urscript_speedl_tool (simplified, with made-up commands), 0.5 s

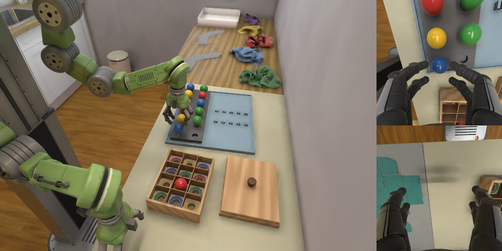R -167 636 247, 0 100 0, 23 0 97, 126, tips 18 -74 147, 18 74 147, -18 74 147, -18 -74 147. L -42 678 775, -1 100 0, 96 1 -29, 41, tips 19 29 146, 18 -29 146, -18 -29 146, -18 29 146. Base. Camera 784, 0 67 74, 100 0 0

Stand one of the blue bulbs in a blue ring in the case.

right: speedl(in_tool([0.000, 0.000, 0.000, 0.00, 0.00, 0.00]), a=5)
right: rq_move(0)
right: set_thumb([0.000, 0.000, 0.000])
right: set_index([0.000, 0.000, 0.000])
right: set_middle([0.000, 0.000, 0.000])
right: set_ring([0.000, 0.000, 0.000])
left: speedl(in_tool([0.000, 0.002, 0.026, 0.00, 0.00, 0.00]), a=5)
left: rq_move(172)
left: set_thumb([0.000, 0.000, 0.000])
left: set_index([0.000, 0.000, 0.000])
left: set_middle([0.000, 0.000, 0.000])
left: set_ring([0.000, 0.000, 0.000])
set_base([0.000, 0.000, 0.000])
